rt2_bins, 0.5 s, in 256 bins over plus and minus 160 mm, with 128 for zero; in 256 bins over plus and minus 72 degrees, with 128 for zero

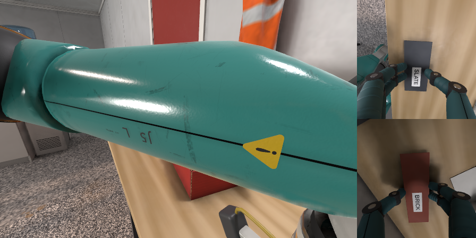R 167 -760 22, 1 0 -100, -31 95 0, 44, tips 0 -30 145, 12 31 146, -12 31 146. L 253 -76 31, 0 1 -100, 63 -78 -1, 35, tips 0 25 146, 12 -27 147, -12 -27 147. Base. Camera 200 11 290, 93 11 -35, 12 -99 0

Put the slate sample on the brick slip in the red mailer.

0 127 128 210 128 128 128 197 128 128 128 128 128 128 128 128 128 147 185 157 128 128 128 213 128 128 128 128 128 128 128 128 128 128 128 128
